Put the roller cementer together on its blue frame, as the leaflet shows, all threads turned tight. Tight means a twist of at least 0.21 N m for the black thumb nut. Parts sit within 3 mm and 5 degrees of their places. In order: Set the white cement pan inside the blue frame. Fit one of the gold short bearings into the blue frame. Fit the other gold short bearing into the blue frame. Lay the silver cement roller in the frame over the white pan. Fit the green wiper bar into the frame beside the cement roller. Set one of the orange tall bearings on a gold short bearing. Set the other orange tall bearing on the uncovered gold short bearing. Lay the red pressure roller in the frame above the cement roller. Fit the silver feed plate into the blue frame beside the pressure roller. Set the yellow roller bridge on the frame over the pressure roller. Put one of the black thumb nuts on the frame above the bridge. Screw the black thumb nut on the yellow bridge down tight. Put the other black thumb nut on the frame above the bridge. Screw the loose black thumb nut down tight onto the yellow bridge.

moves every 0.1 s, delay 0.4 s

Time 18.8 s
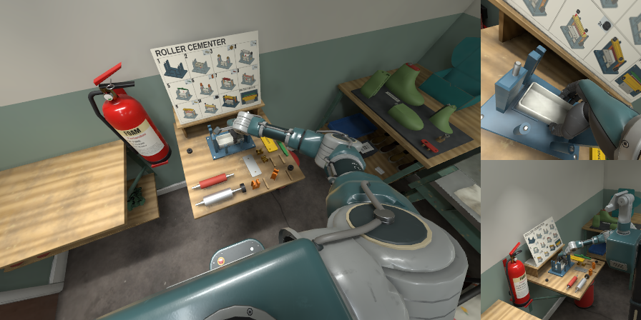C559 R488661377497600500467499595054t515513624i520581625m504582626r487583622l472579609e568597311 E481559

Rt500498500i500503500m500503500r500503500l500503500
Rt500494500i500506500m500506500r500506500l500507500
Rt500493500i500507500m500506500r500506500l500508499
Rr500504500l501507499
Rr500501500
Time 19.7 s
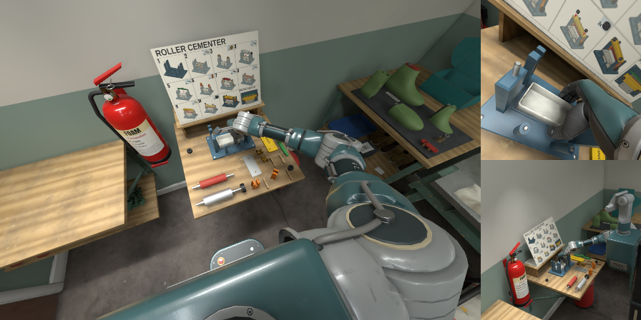C559 R488661377497600500467499595072t515504624i520590625m504590626r487591622l473590609e568597311 E481559

R501455497
R504457496
R506465494
R505479495
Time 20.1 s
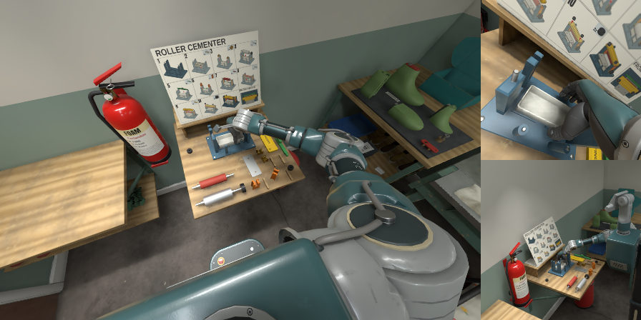C559 R488655377497600501467499594072t515503624i520590625m504590626r487591622l473591608e569594312 E481559

hold
R499499498
hold
hold
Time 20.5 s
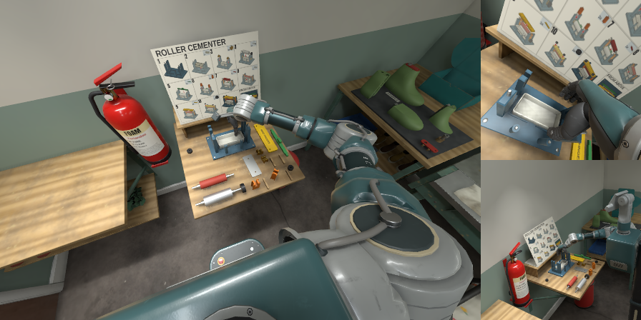C559 R490640376497600501467498595073t515503624i520590625m504590626r487591622l472591609e574589313 E481559

Ri500501500m500499499
Rt500497500i499505500m500488497r500493499l500501500
Rt500491500i497510500m501465481r500474491l502482502
Rt500487499i495512499m502458462r502455470l506456490
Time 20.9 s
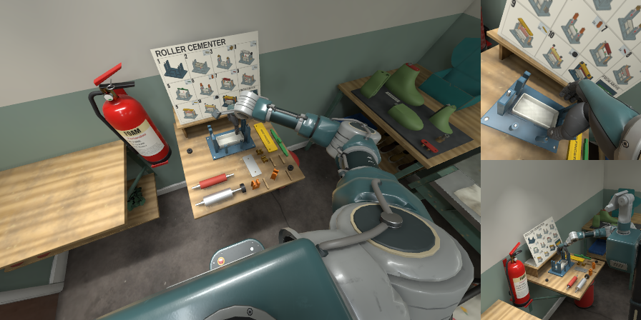C559 R490639376497600500467499595073t515503624i520590625m504590626r487591622l472591609e574589313 E481559

Rt500488498i496510498m502468458r503458450l507448464
Rt500493499l504468451
Rl501491464
Rm500499494l499503485
Rm500500495r500500498l501501497
